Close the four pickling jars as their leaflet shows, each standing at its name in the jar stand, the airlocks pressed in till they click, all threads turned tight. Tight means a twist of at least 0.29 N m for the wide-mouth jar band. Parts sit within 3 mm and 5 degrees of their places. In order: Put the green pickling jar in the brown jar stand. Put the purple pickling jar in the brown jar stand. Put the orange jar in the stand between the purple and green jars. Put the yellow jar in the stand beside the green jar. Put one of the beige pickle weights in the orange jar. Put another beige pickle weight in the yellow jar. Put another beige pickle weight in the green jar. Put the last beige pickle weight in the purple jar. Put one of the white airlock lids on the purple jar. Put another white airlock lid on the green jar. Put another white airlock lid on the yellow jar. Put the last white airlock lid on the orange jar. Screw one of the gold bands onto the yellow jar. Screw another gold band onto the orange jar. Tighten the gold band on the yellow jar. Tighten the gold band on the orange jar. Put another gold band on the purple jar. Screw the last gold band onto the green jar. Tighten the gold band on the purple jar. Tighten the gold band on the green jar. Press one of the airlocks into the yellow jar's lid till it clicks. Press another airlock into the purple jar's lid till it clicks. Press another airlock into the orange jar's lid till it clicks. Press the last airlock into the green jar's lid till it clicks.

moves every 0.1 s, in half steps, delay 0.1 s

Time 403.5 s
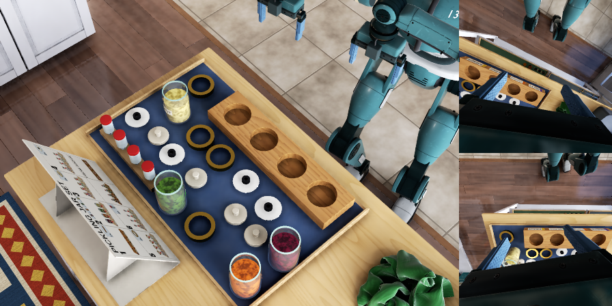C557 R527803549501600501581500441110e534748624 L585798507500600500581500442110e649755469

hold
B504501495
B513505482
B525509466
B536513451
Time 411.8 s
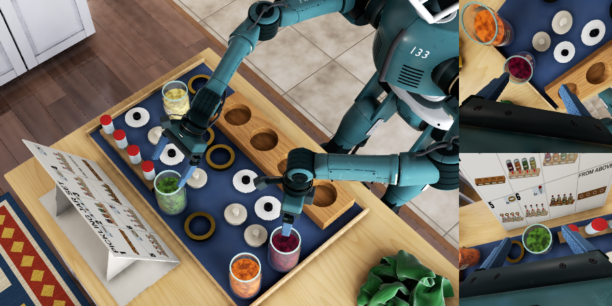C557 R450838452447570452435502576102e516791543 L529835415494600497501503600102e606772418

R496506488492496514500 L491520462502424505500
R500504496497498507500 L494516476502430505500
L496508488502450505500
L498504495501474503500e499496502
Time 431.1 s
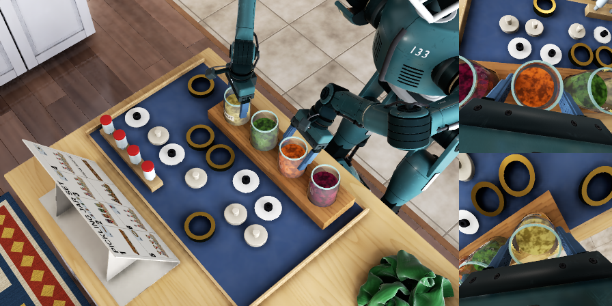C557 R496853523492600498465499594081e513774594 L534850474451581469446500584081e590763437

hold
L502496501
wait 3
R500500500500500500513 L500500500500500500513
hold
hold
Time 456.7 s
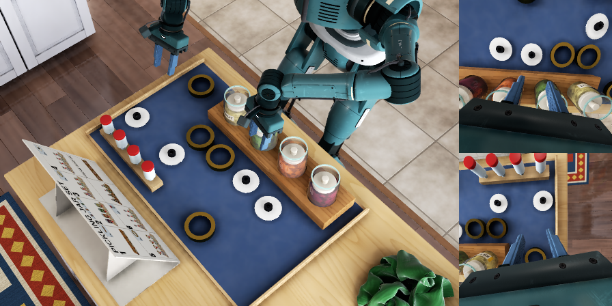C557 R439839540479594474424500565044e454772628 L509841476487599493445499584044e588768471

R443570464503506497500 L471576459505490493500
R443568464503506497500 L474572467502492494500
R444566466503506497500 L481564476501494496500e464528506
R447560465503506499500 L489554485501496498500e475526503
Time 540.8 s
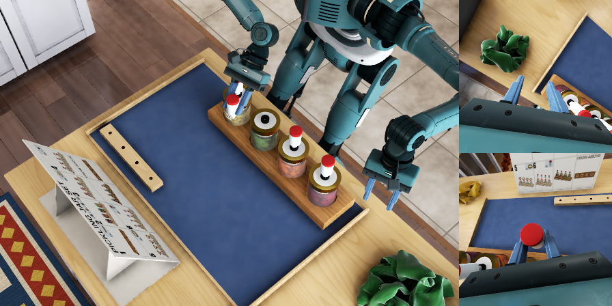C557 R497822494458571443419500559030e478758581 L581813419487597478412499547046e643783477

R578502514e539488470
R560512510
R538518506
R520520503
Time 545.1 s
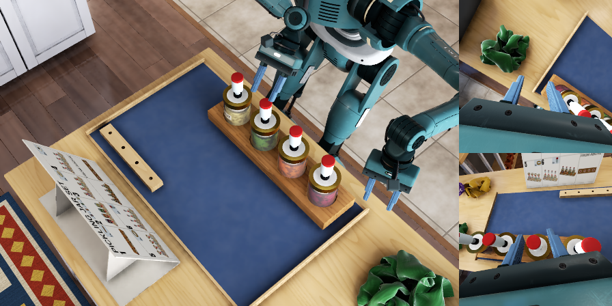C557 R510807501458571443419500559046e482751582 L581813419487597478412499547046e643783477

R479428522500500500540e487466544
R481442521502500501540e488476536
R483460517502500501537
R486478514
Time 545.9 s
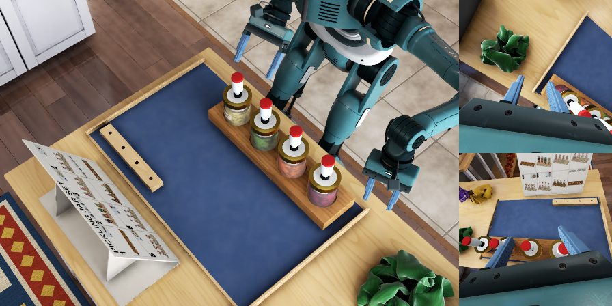C557 R506796506458571444419499559089e478746592 L581813419487597478412499547046e643783477

hold
hold
hold
hold
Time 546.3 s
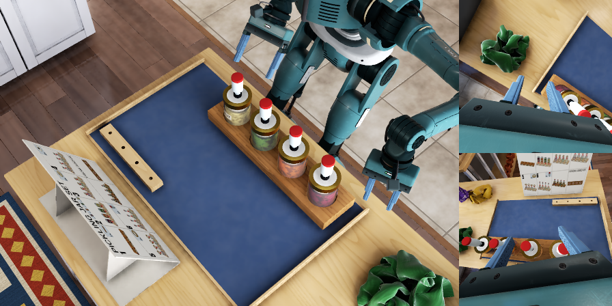C557 R506796506458571444419499559089e478746592 L581813419487597478412499547046e643783477

hold
hold
hold
hold
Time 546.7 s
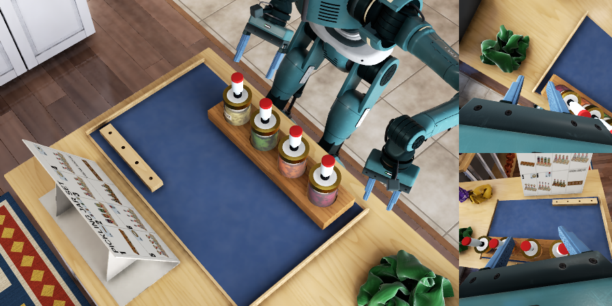C557 R506796506458571444419499559089e478746592 L581813419487597478412499547046e643783477

done
